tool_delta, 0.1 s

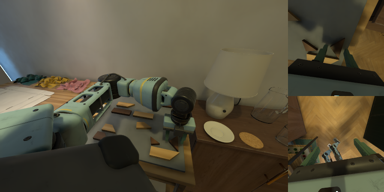R 363 298 -325, 1 100 0, 0 0 -100, 110. L 133 403 286, 0 100 1, 97 0 -23, 53. Base. Head 55 32. Camera 446, 0 53 85, 100 0 0

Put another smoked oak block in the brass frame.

R500500500 L500500510 B500500500 E499500
